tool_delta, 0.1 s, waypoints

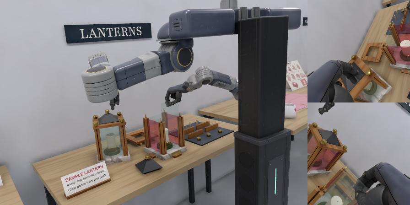R 66 320 1238, -27 94 23, -75 -35 56, 0, tips 20 55 112, 20 65 126, 4 61 125, -10 40 66, -22 39 60. L -203 265 1126, 1 100 0, -3 0 -100, 62, tips 15 -8 125, 24 -85 125, 6 -85 126, -10 -40 66, -21 -39 60. Base. Camera 591, -2 23 97, 100 8 0

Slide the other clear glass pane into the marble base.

R500493521501501500500t501511493i500492498m500495498r500500499l500499499 L500500501500500501499t500501500i500500500m501500500r500500500l500500499 B500500500
